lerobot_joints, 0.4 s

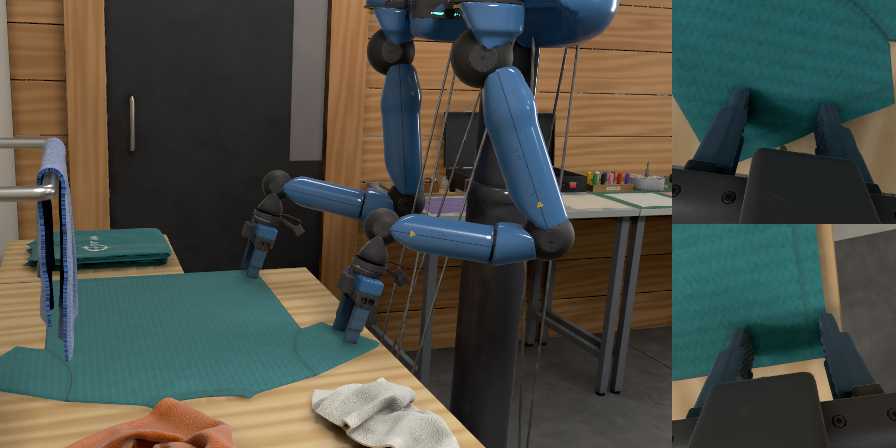R joints 20 -15 116 5 -85 -20, 388 -308 818, 29 -1 -96, 0 -100 1, 56. L joints -26 -31 126 -8 -80 26, 294 143 818, 30 0 -95, 0 -100 0, 56. Torso joints 703. Base. Camera 809 1505 1384, -33 -92 -23, -94 32 4
{"right_j1.pos": 20.4, "right_j2.pos": -15.0, "right_j3.pos": 115.9, "right_j4.pos": 5.4, "right_j5.pos": -84.8, "right_j6.pos": -20.0, "right_grip.pos": 60, "left_j1.pos": -26.1, "left_j2.pos": -31.1, "left_j3.pos": 126.5, "left_j4.pos": -7.6, "left_j5.pos": -79.7, "left_j6.pos": 26.4, "left_grip.pos": 59, "t1.pos": 703.2, "forward.pos": 0.0, "left.pos": 0.0, "turn_left.pos": 0.0}

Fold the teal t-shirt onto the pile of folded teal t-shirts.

{"right_j1.pos": 20.5, "right_j2.pos": -14.9, "right_j3.pos": 115.6, "right_j4.pos": 5.6, "right_j5.pos": -84.8, "right_j6.pos": -20.1, "right_grip.pos": 49, "left_j1.pos": -26.3, "left_j2.pos": -31.0, "left_j3.pos": 126.2, "left_j4.pos": -7.8, "left_j5.pos": -79.6, "left_j6.pos": 26.7, "left_grip.pos": 49, "t1.pos": 702.5, "forward.pos": 0.0, "left.pos": 0.1, "turn_left.pos": 0.0}
